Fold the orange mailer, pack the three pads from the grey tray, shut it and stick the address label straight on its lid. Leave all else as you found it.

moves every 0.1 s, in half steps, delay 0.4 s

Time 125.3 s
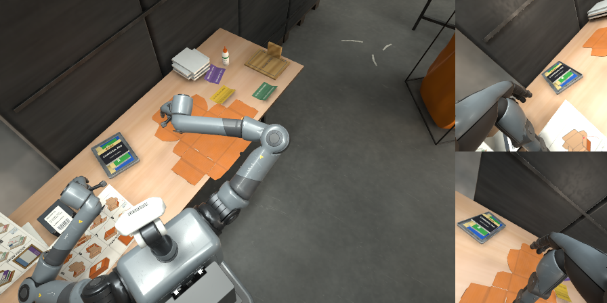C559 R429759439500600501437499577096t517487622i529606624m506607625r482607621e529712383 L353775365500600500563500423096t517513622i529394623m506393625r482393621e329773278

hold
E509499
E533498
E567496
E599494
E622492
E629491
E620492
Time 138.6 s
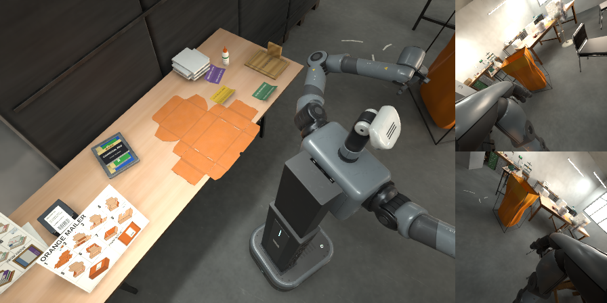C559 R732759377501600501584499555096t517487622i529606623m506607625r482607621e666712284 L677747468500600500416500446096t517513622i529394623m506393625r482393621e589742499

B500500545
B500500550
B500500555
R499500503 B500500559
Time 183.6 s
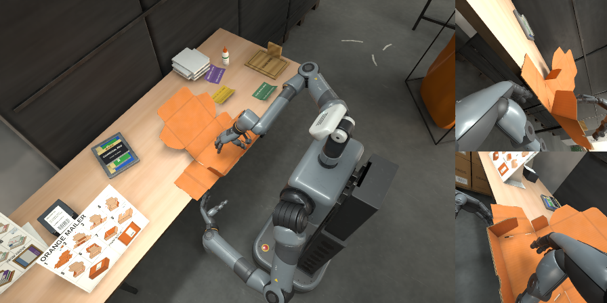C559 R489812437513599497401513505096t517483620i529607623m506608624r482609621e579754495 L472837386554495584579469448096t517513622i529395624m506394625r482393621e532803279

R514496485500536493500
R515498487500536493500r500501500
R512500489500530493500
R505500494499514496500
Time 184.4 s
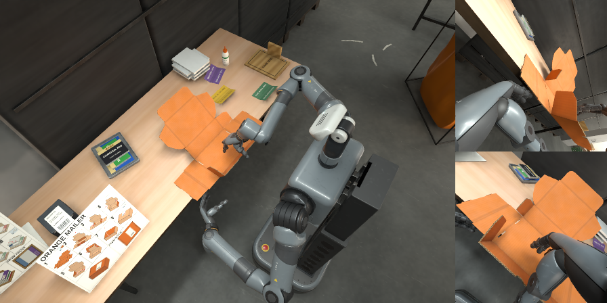C559 R495811431519597486419524553096t517485621i529608623m506609624r482609620e570755492 L471836386553495584579469448096t517513622i529395624m506394625r482393621e531803279

L503500500
L504498499
hold
hold
hold
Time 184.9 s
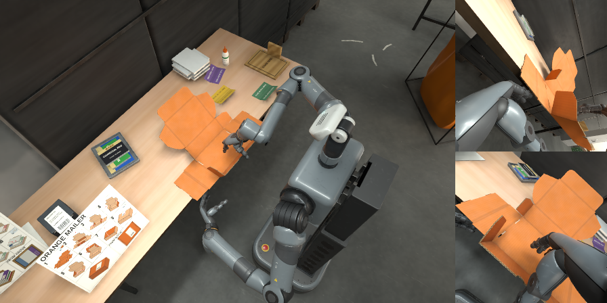C559 R495811431519597486419524553096t517485621i529608623m506609624r482609620e569755492 L472836386553495584579469448096t517513622i529395624m506394625r482393621e531803279

R505528497498510494500t500502501i500499501m500499501r500498501
R509554492496518491500t500504502i500496502m500498501r500497501
R505554494495514493500t500505502i500495502m500495501r501495501e490520492
R500538497t500507502m500498500r501494500e494512495
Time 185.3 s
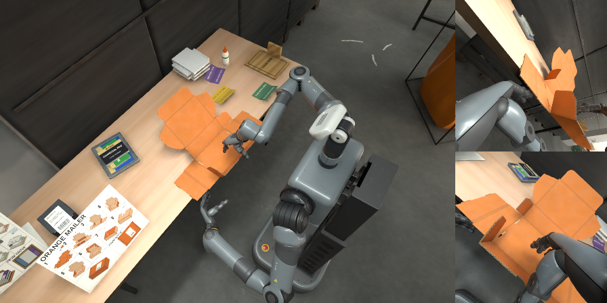C559 R495811431519597486419524553096t517485621i529608623m506609624r482609620e569756492 L472836386553495584579469448096t517513622i529395624m506394625r482393621e531802278

R500524500t500501500m500499500r500498500 L500500500
R502516499t499505501i500496500m500495500r500495500
R502512499500500500500t499505500i500495500r501494500
R502512499t500508501i499494500m500493500r501492500
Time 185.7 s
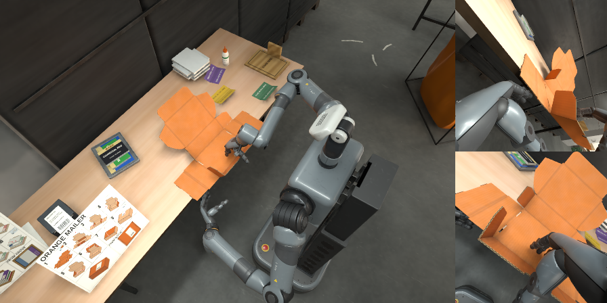C559 R496820430522596482425529559096t517488622i529605624m506607624r482606621e568759491 L472836386553495584579469448096t517513622i529395624m506394625r482393621e531802278

R502510496t500509500i500496500m500495500
R505508494t500487496i499493500m500493500r501495500
R510506493t500485495i500495500m500489500r501494500
R511504492t500490498i499494500m500493500r501492500
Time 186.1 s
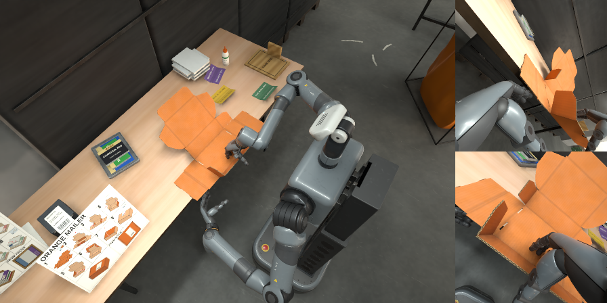C559 R496824429522596482425529559091t517493623i528599625m506602624r483600621e567761490 L472836386553495584579469448096t517513622i529395624m506394625r482393621e531802278

R507504495499500498500t500505502i500495500m500495500
R500504500t500510503i499493500m500493500r501493500
R495504503499500498500t500510502i499490500m500495500
R492502503498500497500t500509500i499494500m500493500r501493500
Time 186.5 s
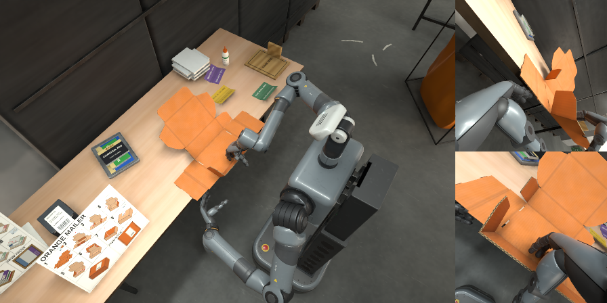C559 R497826428522596481425529559087t517489622i528592625m506593624r483593621e567763490 L472836386553495584579469448096t517513622i529395624m506394625r482393621e531802278

R493502505t500512500i500495500m500495500
R493502505499500498500t500511500i500502500m500493500r501493500
R492502506498500497500t500512500m500490500
R492504506498500497500t500511500m500493500r501493500
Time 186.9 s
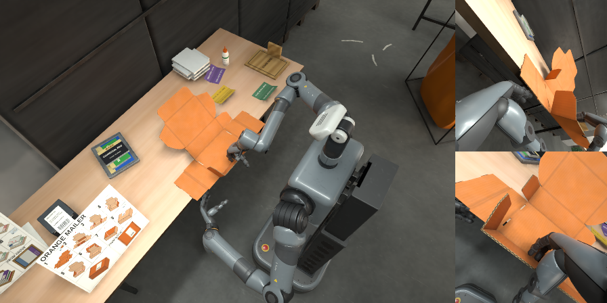C559 R498827428523595481425530559073t517495624i527584625m506585624r484584621e567763490 L472836386553495584579469448096t517513622i529395624m506394625r482393621e531802278

R492504506498500497500t500511500m500494500
R492506506497500495500t500511500m500501500r501493500
R490506507497500495500t500504500i500497500m500499500r500497500
R490506507497500495500t501513498i499490499m500496499r500499500
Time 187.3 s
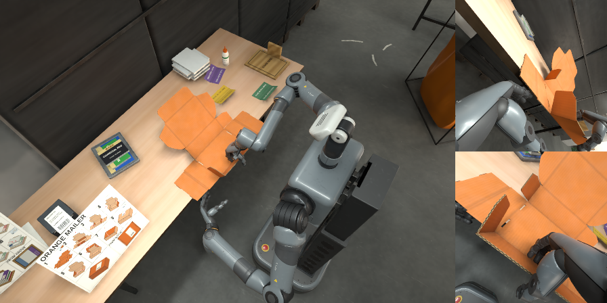C559 R496827429526594479426533559054t517508624i527580625m506577625r485577621e567763490 L472836386553495584579469448096t517513622i529395624m506394625r482393621e531802278

R490506507t502522494i499485497m500492497
R492506506498500497500t503525493i499486497m500492497
R492506506t503522493i499486497m500490498r500499500
R493502505t501509498m500490499r501493500
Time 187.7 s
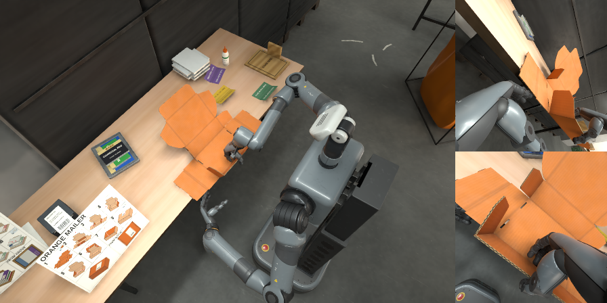C559 R495827430528593477427536558041t516518624i526579625m506573625r485570621e566763489 L472836386553495584579469448096t517513622i529395624m506394625r482393621e531802278

R497502502t499498502i500494500m500491500r501491500
Rt499500501i500494499m500491498r501491500
Rt500504500m500492499r501493500
Rt501509497i500495499
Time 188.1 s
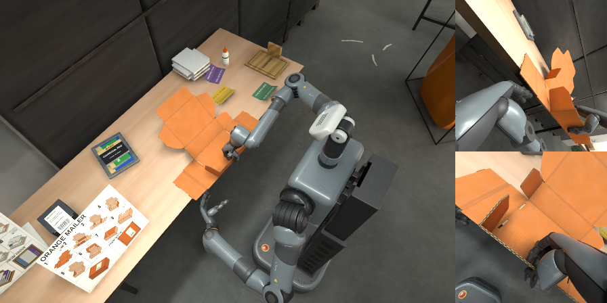C559 R493828431530592476428539557007t518541618i525564622m506565622r485570621e566763489 L472836386553495584579469448096t517513622i529395624m506394625r482393621e531802278

Rt501510496
Rt501512495i500495498m500494497
Rt501514495i500494498m500493497
Rt501516493i499491497m500490496r500498500
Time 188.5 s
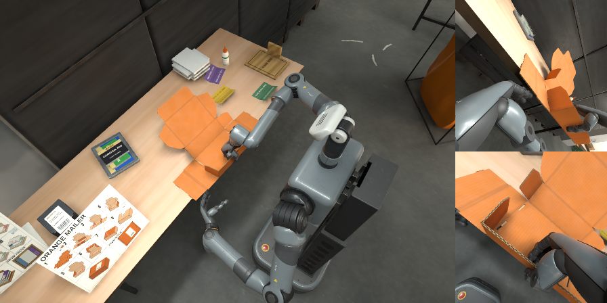C559 R492828432530592476427538557003t518539620i525559622m506559623r486560621e566763489 L472836386553495584579469448096t517513622i529395624m506394625r482393621e531802278

Rt501514495i499492498m500490497r500496500
Rt502516494i499491497m500489496
Rr500498500
Rm500489496r500496498 L500492500498502501500
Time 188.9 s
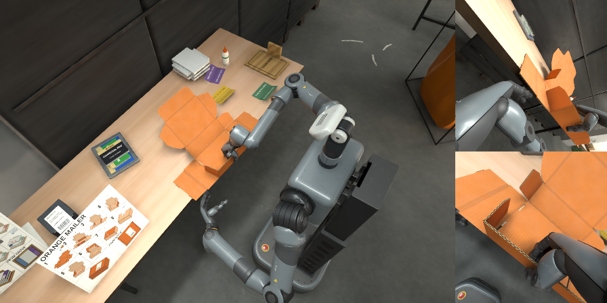C559 R492828432530592476427538557001t517540620i525557622m506558623r486558621e565763489 L472836386553495584579469448096t517513622i529395624m506394625r482393621e531802278

Rt502517493i499491497r500495498 L499474498497504502500
Rt502519492i499490497m500488495 L500458500493506505500
Rr500497499 L503450505490506507500
Rt502520491m500488494 L506446513490506507500
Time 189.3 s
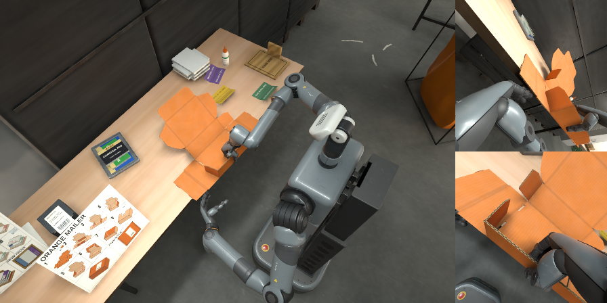C559 R492828432530592476427538557000t517540621i524556622m506557624r487556622e565763489 L472836386553495584579469448096t517513622i529395624m506394625r482393621e531802278

L510448522490508510500
L513452532490508510500e454452483
L510458539490506510500
R497502502 L499472540494506512500t500503498i501495497m500496498r500497498
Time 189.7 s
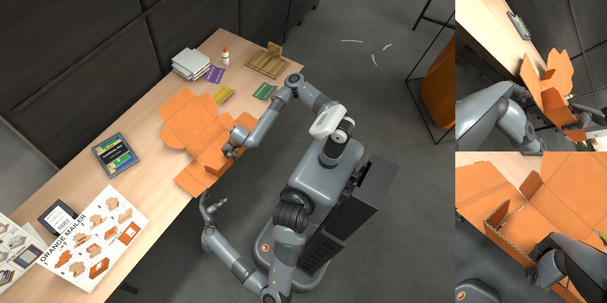C559 R492828432530593476427538557000t517539621i524556623m506556625r487554621e565763489 L472830386556500583579469447096t517513622i529395624m506394625r482393621e528797274

R489502508 L477492538503506518500i501493496
R483502514 L462508536512508524500t500504498i501492495m500495498r500496498
R481502515t502521491i499490496m500488494r500498499 L455514536514508527500t500505497i501489493m500495497r499495497
R480502516 L453514538512508528500t500505498i501490492
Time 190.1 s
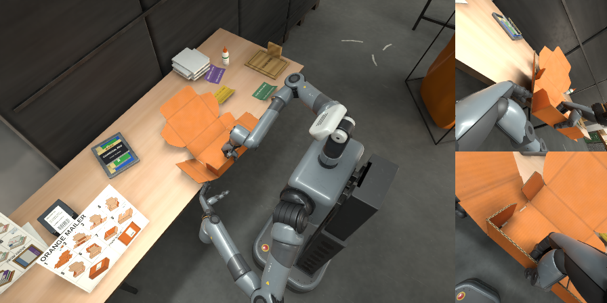C559 R492828432530593476427538557000t517539621i524556623m506556625r487553621e566763489 L474820391560510580578469446096t517513622i529395624m506394625r482393621e518786270

R480502516 L455514536512508528500t500507497i501488489m500494496r499494496
R480502516 L455514536514506527500t500503498i501492492m500497498r500497498
R480502514 L455514536513506525500t500507497i501490491m500493495r499493496
R484502511 L460512530510506522500i501494495
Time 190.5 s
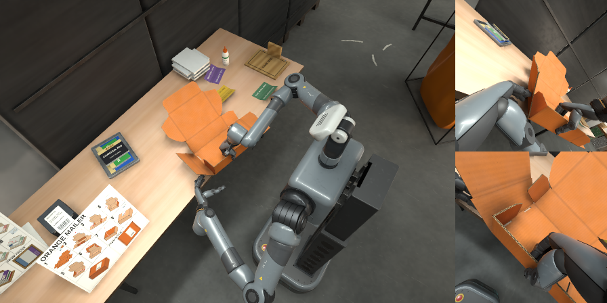C559 R489828434530592476428538558000t517539621i524556623m506555624r487552620e565763489 L468820399562517577579485440096t517517620i530389621m506388622r482389619e513795278

L472508522507504517500t500505498i501495496m500495496r499494496
L485504513504502512500t500504498i500498499
L495502506i500500501
L498500501i500501502
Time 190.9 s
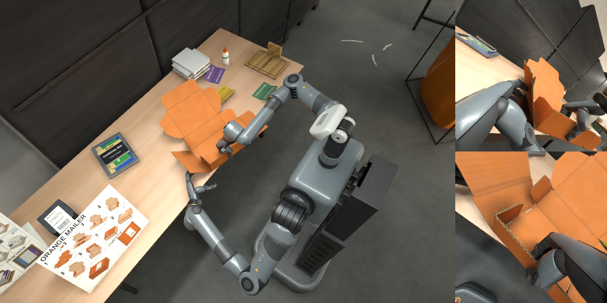C559 R486828437530592476428538558000t517539621i524556623m506554624r487551619e564763488 L459823406562521576577505436096t517522617i531378611m506383619r481384615e509806292

Li500502503
Li499504505
L496500508t500498501i500498499e490496502
L484498523498502497500t500501499i500504503m500499499
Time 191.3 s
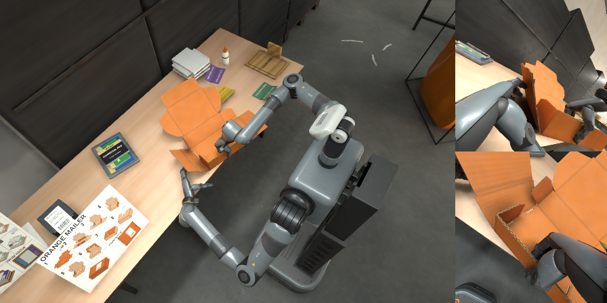C559 R484828438530593476428538558000t517539621i524556623m506554624r487551619e563763488 L454824411562524575573517434096t516529614i532373607m506378615r480377611e507809298

L467496540494502495500t500502497m500497498r500498498
L452494560491500494500
L439492574490500492500i500501500m500497498r500497497
L435492582489500491500t501501498i500499499
L433492586489500491500t501503497i500496497m500497498r500497498
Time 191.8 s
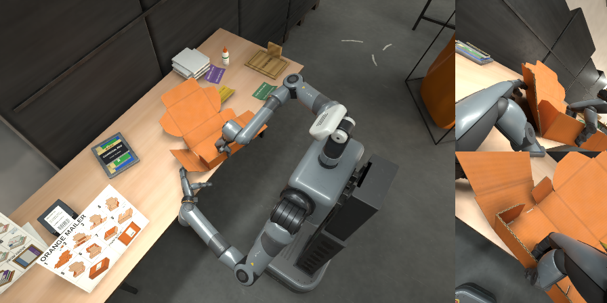C559 R484828438530593476428538558000t517539621i524556623m506554624r487551619e563763488 L453824412562524575574516434096t516529614i531374610m506378615r480377611e504808300

L433492586487500492500
L442490582487500492500t501502498i500496497m500498498r500498498
L461490573488504489500
L487490562489510488500t502500500i500499499
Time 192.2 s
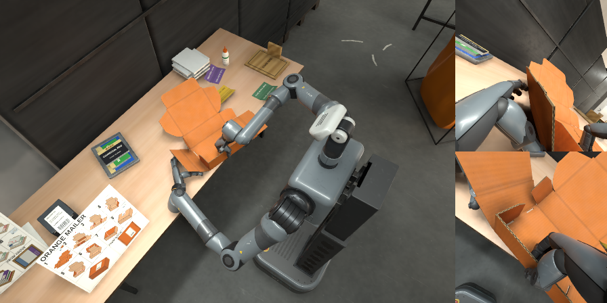C559 R484828438530593476428538558000t517539621i524556623m506554624r487551619e563763488 L442823425564525573574507433096t516531611i531377612m506374612r480375609e491805314

Rt501521491m500489494 L518488551489516488500
L537486533492516489500t502499501r500502502e487480524
L542482507498512490500t501495504i500502502m500502501
L540480484503506493500t501491506i500505503m500504501r500504504
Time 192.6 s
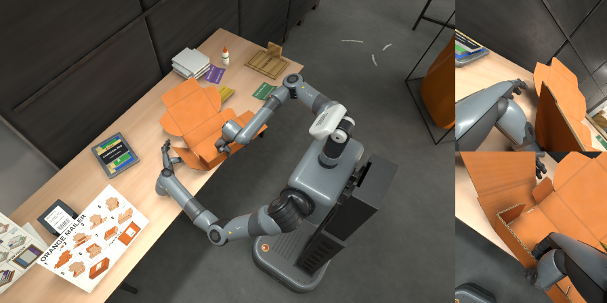C559 R484828438530593476428538558000t517539621i524556623m506554624r487551619e563763488 L429821442567527569572496431096t516535607i531373609m506372610r480372607e480797335

L538480467507502500500t500484510i500510506m500506503r500504504
L535478456509500503500t500478511i499514507m500508504r501505504
L534478454511498502500t500481509i500512506m500507504
L532480458510498500500t501485506i500510504m500506503r500504503
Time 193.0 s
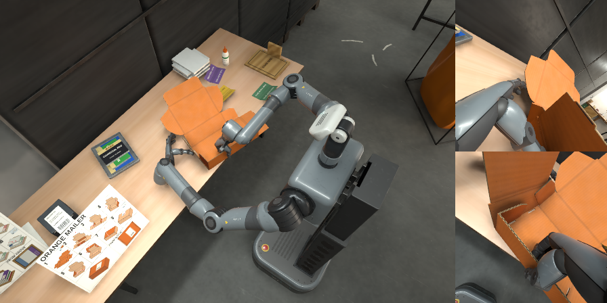C559 R484828438530593476428538558000t517539621i524556623m506553624r487551619e563763488 L435818451578523558562485423096t516534608i532372608m506372610r480373607e477793342

L526484465509500499500t501490504i500507503m500504502
L521486478503494500500t501492503i500505503m500503502r500503502
L519486496492484499500t501494502i500504503m500503502
Rt500521492 L521490510488476501500t502509498i501491497m500495500r500499499
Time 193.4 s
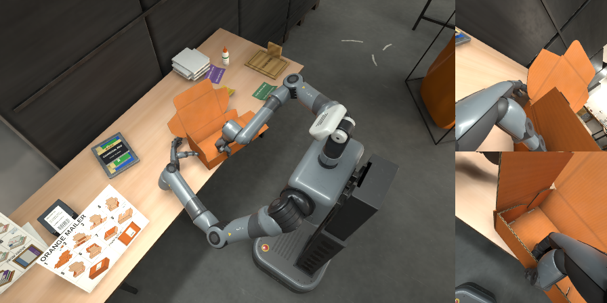C559 R484828438530593476428538558000t517539621i524556623m506553624r487551619e563763488 L442813442578520559562491422096t515513620i530385615m506380614r480378612e481798328

L527500518495472506500t504521493m500494499r500501500
R496504501496500498500 L532510522501472512500t504520493e513496462
Rt502523490i500492497 L528520519506478515500t503517493i500497498m500497498r500499499e513502474
L520528515507486517500t499506496i500503502m500501500r500499500
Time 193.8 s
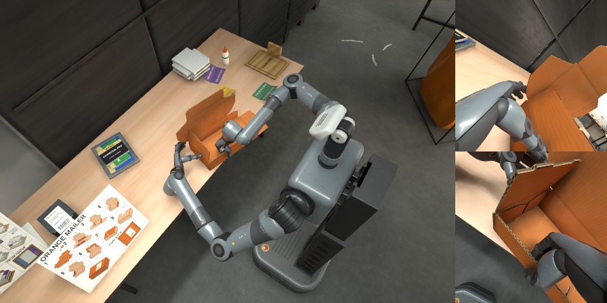C559 R485828438530593477427538558000t517538622i524555623m506553624r487551619e564763488 L446810437574520564566491426096t513503624i530388618m506385617r481382614e484800318

L512534511505492514500t498507495i500499499m500496497r499493495
L506536505t497509491i500497497m500494495r499492494
Rt502521491 L505538504501500504500t495509491i500496496r499493494
L503532500t493508491
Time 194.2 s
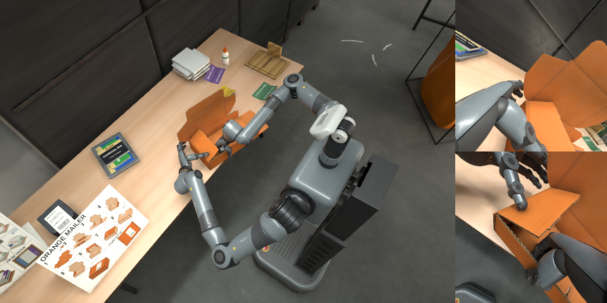C559 R485828439530592476428538558000t516537622i524555623m506553624r487551619e564763488 L450810440561525575578494438096t518522618i531377613m506379616r481382614e485798310

L502526499t491508491
Rt502522491 Lt489507492m500499500
Lt487508491
Lt485508491
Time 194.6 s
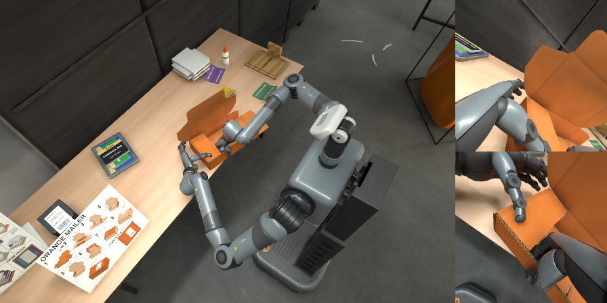C559 R485828439530592476428538558000t516538622i524555623m506553624r487551619e564763488 L451815442556527578581501442096t525530612i531373609m506374611r480374608e487800311

Rt501513496i500495499m500494497 Lt484508490i500501501
Rt500501500i500499500m500499500 Lt482509490
Rt500499500i500501500m500501500r500501500 Lt481509489i500502501
Rt500499500i500502500m500502500r500502500 Lt480509489i500502502
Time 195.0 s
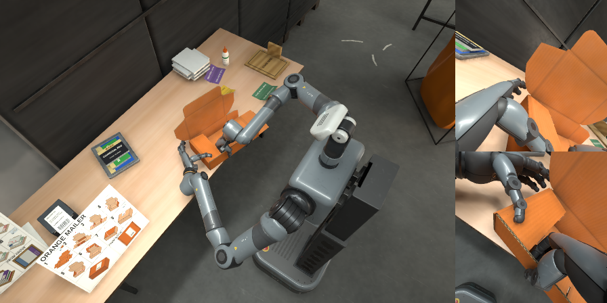C559 R485828439530593476428538558000t516538622i524555623m506553624r487551619e564763488 L451816442556527578581500442096t528532610i532372608m506372610r480373607e487800311

R496502498t500499500i500502500m500503500r500503500 Lt480509489
Rt500498500i500503500m500504500r500504500 Lt479508488i500502502
Rt500492500i501510500m500512500r499508500 L502520496503502508500t479508488
Rt501490501i501510501m500511501r499509501
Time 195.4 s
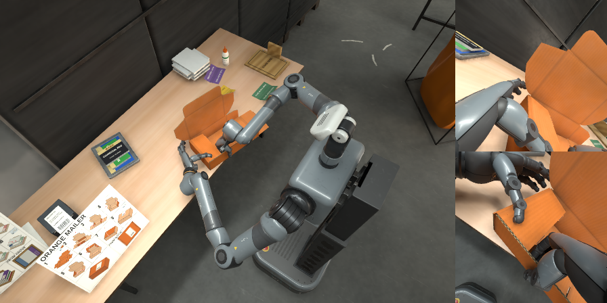C559 R485828439530592476428538558002t516536622i524556623m506553624r487551619e564763488 L451816442556527578581499442096t526533609i532372608m506372610r480373607e487800311

Rt501490501i501506501m500509501r499510502 L501522494t479508488
Rt501496501i500504502r499508502
R497494500t500501500i500504501m500503500
R497478500t500502500r500503500e500484503
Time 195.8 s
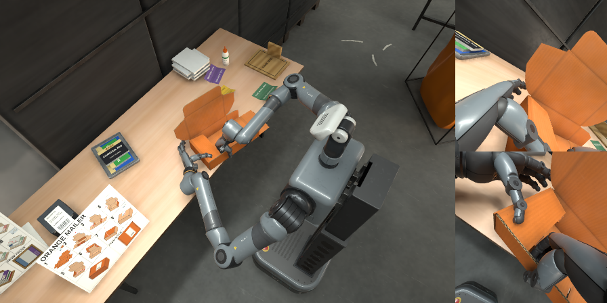C559 R485828438530592475428539557011t516532622i525561623m506558624r487555619e563763488 L451816442556527579582499442096t523534609i531373609m506372610r480373607e487800311

R496452501m500501500e498472504 Lt480508488
R496428501i500500501e499460506 Li500501500
R494416499501496502500t500499500i500500501m500501500r500502500
R486420498502488503500i500499500
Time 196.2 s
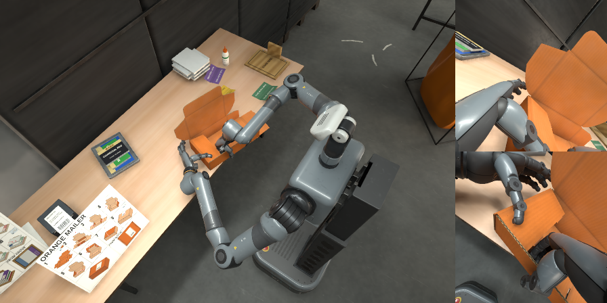C559 R485828438530592475428539557026t517524624i525566625m506567624r486566621e563763488 L451816442555527579582499443096t522534608i531373609m506372610r480373607e487800310

R480438499502478506500t500498500i500501499m500502500r500502500 Lt480506489
R474466498503472508500
R472486498502468510500t500497500i500504500m500503500r500503500
R470496499502466510500 Lt481505490i500500499
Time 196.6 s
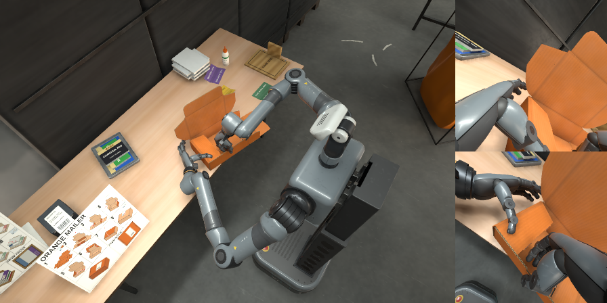C559 R485814438530592476427538557026t517526623i525568625m506568624r486568621e564755489 L451816442556528578582499443096t521536607i531374610m506372610r480373607e487799310

R470496499504466512500t500497500i500503500m500503500r500503500 Li500499499
R471496496504466512500i500502500
R472496498504466512500t500497500i500503500m500503500r500503500 Lt490501498m500501501r500503503
R470496499504466512500 Lt494497502i500501501m500502501r501505504
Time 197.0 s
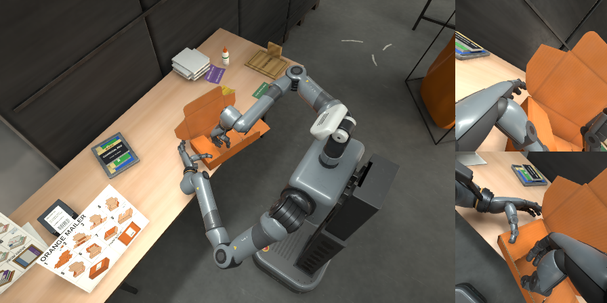C559 R481805438528594483417533544029t517524623i526569624m506570624r485570621e563752489 L451816442556528578582498443096t521536607i531374609m506372610r480373607e487799310

R470496499504466512500t500497500i500503500m500503500r500503500 Lt495495503i500502501
R472496498504466512500 Li500502502r500497498
R473494499504466512500t500497500i500503500m500503500r500503500 Lt491497502
R474494501504466512500e497492499 Lt490499501m500501501r500503502
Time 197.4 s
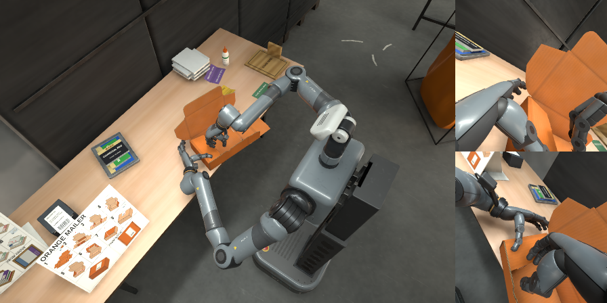C559 R475804438523597492406525522035t517521623i526573625m506573624r485573621e563753489 L451816442556528578582499442096t521535608i531373608m506372610r480373607e487799310

R472496502502466510500t500496500i500503500m500503500r500503500
R472496502502466510500 Lm500502501r501506505
R473496499504466512500t500497500i500503500m500503500r500503500 Lm500501501
R474496501504466512500t500498500 Lm500501501r500502502
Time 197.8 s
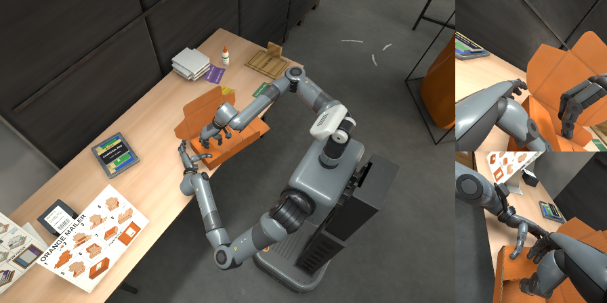C559 R468802438514599501401514494042t517518623i526576625m506576624r485576621e562753489 L451817441556528578581500442096t527532610i531374609m506374611r480374608e487800310

R474496501504466512500t500497500i500503500m500503500r500503500
R472496502504466512500
R474504501502468510500t500497500i500503500m500502500r500503500 Lt489499500
R475518503502470510500
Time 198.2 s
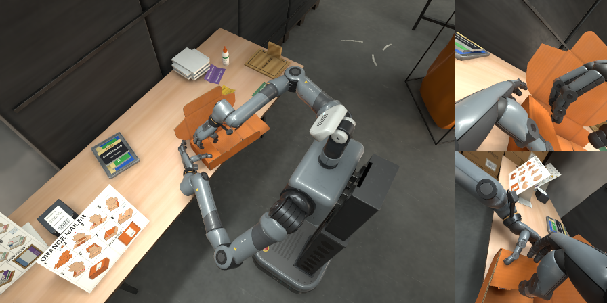C559 R462801438505600507405507469048t517514623i526579625m506579624r485579621e561753488 L451817441556528578581500442096t528533610i531374610m506375612r481379613e487800310

R479532505503478508500m500501500
R487544506501490504500
R493550505500498500500
R497548502502500496500
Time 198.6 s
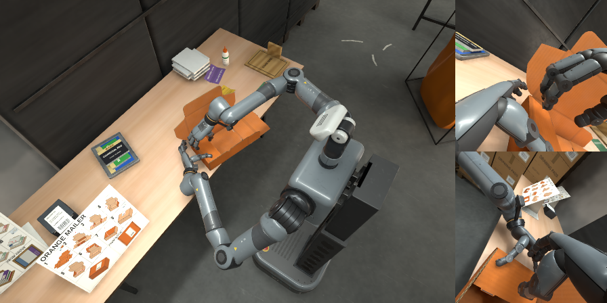C559 R457800439494599510416500446054t517512623i527582625m506582624r484582621e560754487 L451817441556528578581500442096t528533610i531374610m506376613r481381614e487800310

R496542501504500492500t500501500i500499500m500499500r500499500e485506489 L499512498
R496540501506500488500e484500487 L496504498
R497536502506500488500t500503500r500498500e477500484 L495494496503502505500
R499538498506500488500t500501500i500499500r500499500 L491486494
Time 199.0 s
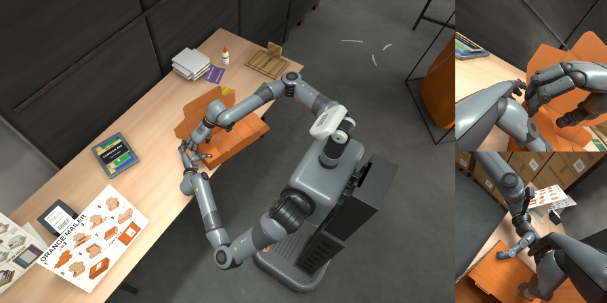C559 R454808439490599510422498437056t516510623i527583625m506583624r484584621e559758486 L451817441556528578581500442096t528533610i531374610m506376613r481381614e487800310

R497530500506500491500 L488480494
R500516500504500495500 L491478497504504502500
L494482499
Rt501500501i500499500 Lt500501499i500499500m500497498r499493494
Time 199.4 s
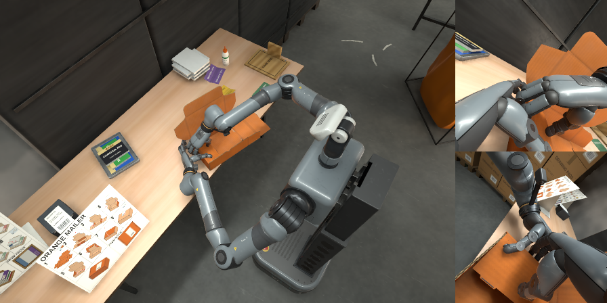C559 R454816440496599513422505437055t516511623i527583625m506582624r484583621e555759483 L451816441556528578581500442096t525532610i531374610m506376613r481381614e487800310

Lt500502498i500498499m500496497
R500502500 Lr499493494
Li500499499m500499499
R499508498500500500500t500499500i500496500m500496500r500496500 Li500500499
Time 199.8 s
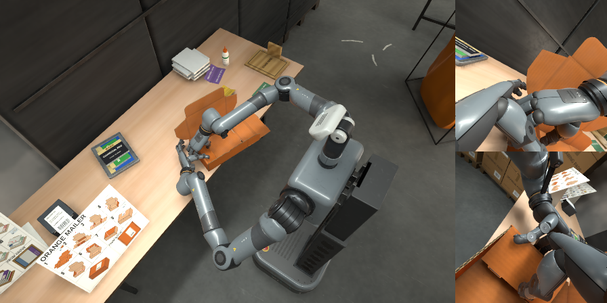C559 R454820440502599517423512438054t516512623i527582625m506582624r484582621e553760481 L449812440557527577580501440096t517532610i531375610m506376613r481381614e486799310

R496518498502500499500t500506499m500498500r500495500
R495524496
R495522496t500508499i500497500m500499500r500496500 Li500501500
R497518495498500504500t500506500i500496500m500498500r500496500
